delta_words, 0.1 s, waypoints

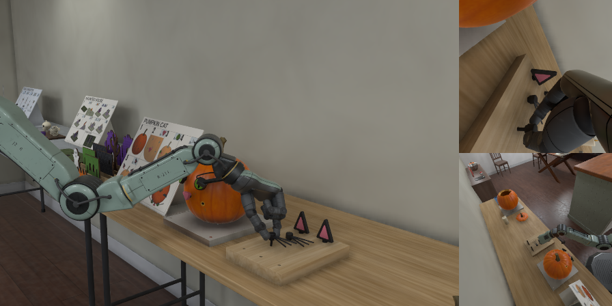R 107 428 1095, 27 85 -44, 85 0 53, 3, tips 19 41 149, 21 73 150, 8 53 82, -13 49 73. Base. Camera 1244, 0 20 98, 100 -1 0

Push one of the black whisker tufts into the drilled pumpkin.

R right 1 up 18 near 3 cw 1 close 2t501513496i502487495m500500496r500501497 B499500500
